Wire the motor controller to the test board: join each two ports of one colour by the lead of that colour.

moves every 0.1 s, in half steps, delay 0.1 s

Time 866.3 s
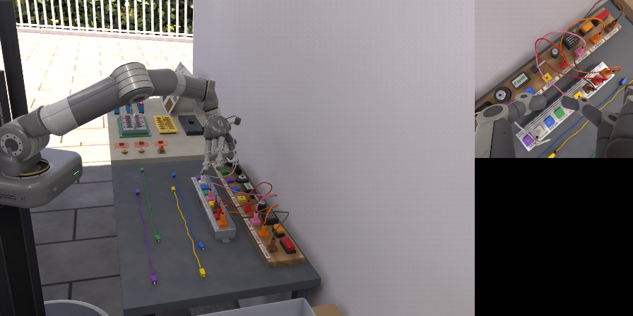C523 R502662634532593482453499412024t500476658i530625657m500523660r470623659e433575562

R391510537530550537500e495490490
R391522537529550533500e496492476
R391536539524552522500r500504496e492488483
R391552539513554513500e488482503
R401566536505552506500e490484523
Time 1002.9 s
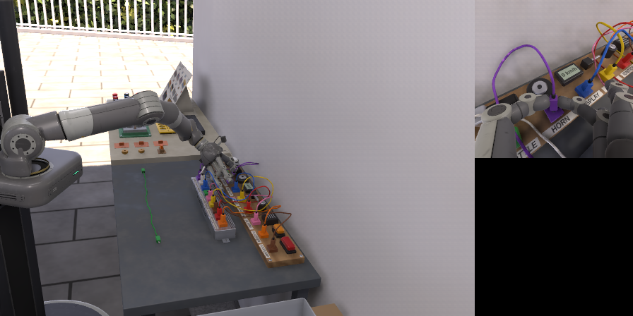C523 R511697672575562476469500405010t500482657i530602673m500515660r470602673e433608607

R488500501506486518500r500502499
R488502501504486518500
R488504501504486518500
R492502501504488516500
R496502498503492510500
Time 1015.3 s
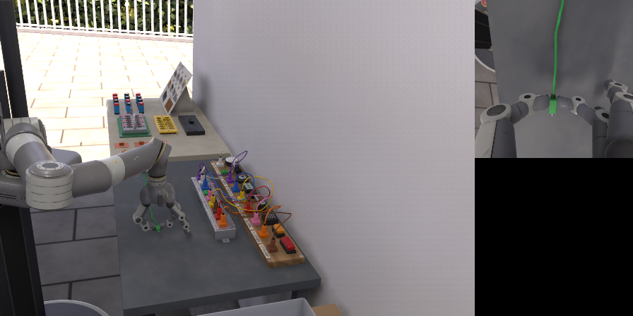C523 R449700566500600500594500534009t500481657i530599674m500514660r470594676e401619481

hold
hold
R500480500500502500500e500488502
R498462504500504500500e498476498
R497448510504514502500e498466502
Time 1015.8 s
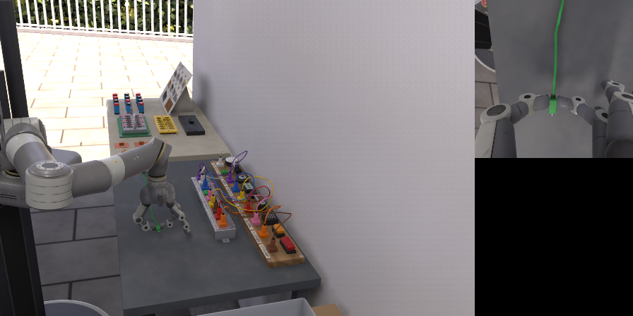C523 R449699566500600500594500534009t500481657i530596676m500514660r470594676e401618481

R498444518508526503500
R497446526514538503500
R497452534518550502500
R500458540520558502500e485474495
R504464544520560500500e487484495
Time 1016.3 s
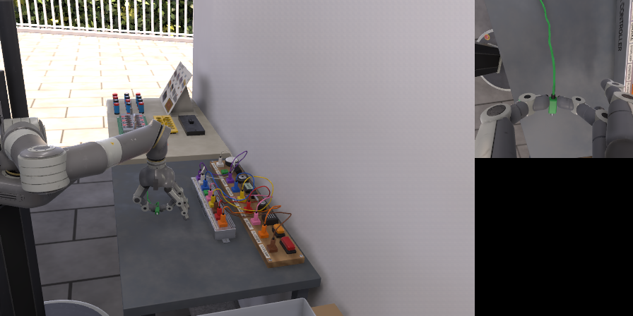C523 R448684573500599510600499504009t500481657i530596676m500514660r470594676e399607480

R507470548520560496500e490482497
R507476550521560494500e492482501
R509480551521562490500e496480504
R513484553519562488500e505472510
R515488551517558486500e516464522
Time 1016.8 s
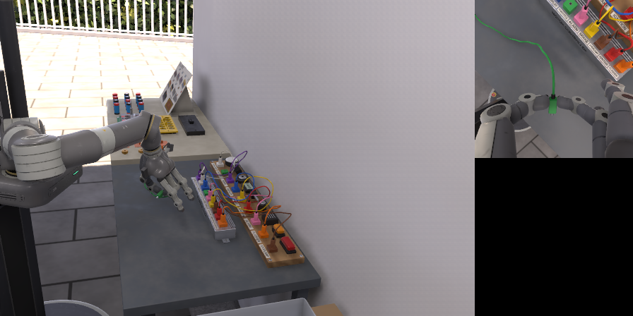C523 R451676586515596525585500447009t500481657i530596676m500514660r470594676e397601481

R517490547515554486500e523458530
R516492543513552485500e532456539
R518494540509548485500e543454552
R520498540507546485500e551448567
R520500540507548485500e555446583
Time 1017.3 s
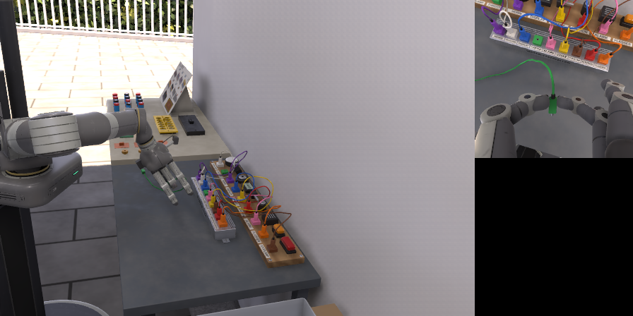C523 R456674599540589521547500412009t500481657i530596676m500514660r470594676e406588491

R522498538506548483500e556446597
R526498538504548483500e558448613
R528500539502550484500e564472620
R530502539500552482500e570504622
R532504537498554482500e567520628
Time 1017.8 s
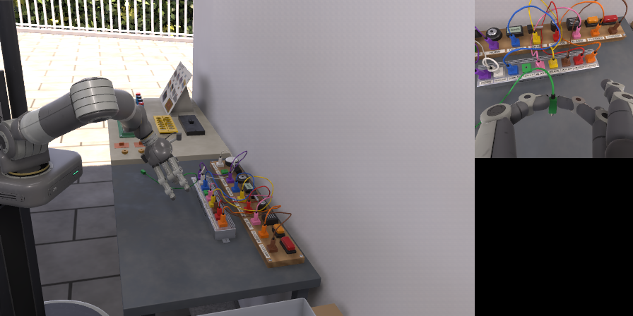C523 R463673610559581502502500400009t500481657i530596676m500514660r470594676e422576519

R534504537496554482500e558524635
R534506535492554483500e540510639
R533510531490552485500e520494643
R535510529490550485500e506492642
R537510528490552485500e500504639
